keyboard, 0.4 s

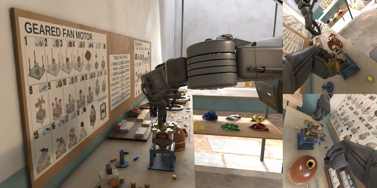R 137 251 1057, -5 100 -3, -84 -6 -54, 8, tips 13 30 104, 20 51 105, 5 50 105, -9 36 47, -18 35 43. L 73 267 820, 0 100 0, -20 0 -98, 27, tips 13 -19 104, 21 -59 106, 4 -57 105, -9 -34 48, -18 -33 44. Camera 453, 0 18 98, 100 0 0

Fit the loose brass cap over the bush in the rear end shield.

R> x8 L> d8 r4 w35 x15 thumb 1 0 -1 index -1 1 -1 little 0 -1 0
